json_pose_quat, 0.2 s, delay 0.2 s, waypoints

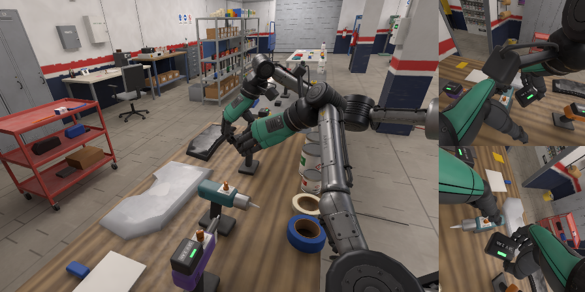R 592 -204 1208, -10 -31 -94, 82 51 -26, 41, tips 14 22 124, 21 84 126, 4 72 124, -12 72 122, -28 75 109. L 517 -147 1234, 24 -60 -76, -88 -47 9, 96, tips 15 12 123, 21 -106 124, 4 -106 125, -13 -107 122, -28 -104 102. Camera 393 415 1526, 36 -80 -48, -92 -39 -4
{"right": {"position": [0.592, -0.204, 1.208], "rotation": [0.029, 0.466, 0.869, -0.165], "gripper": 0.041, "thumb": [0.014, 0.022, 0.124], "index": [0.021, 0.084, 0.126], "middle": [0.004, 0.072, 0.124], "ring": [-0.012, 0.072, 0.122], "little": [-0.028, 0.075, 0.109]}, "left": {"position": [0.517, -0.147, 1.234], "rotation": [0.213, 0.812, -0.469, 0.273], "gripper": 0.096, "thumb": [0.015, 0.012, 0.123], "index": [0.021, -0.106, 0.124], "middle": [0.004, -0.106, 0.125], "ring": [-0.013, -0.107, 0.122], "little": [-0.028, -0.104, 0.102]}}

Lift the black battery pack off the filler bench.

{"right": {"rotation": [0.029, 0.465, 0.869, -0.167], "gripper": 0.026, "thumb": [0.019, 0.050, 0.115], "index": [0.020, 0.056, 0.121], "middle": [0.004, 0.069, 0.124], "ring": [-0.012, 0.073, 0.122], "little": [-0.027, 0.075, 0.109]}, "left": {"position": [0.533, -0.126, 1.242], "rotation": [0.064, 0.855, -0.422, 0.294]}}
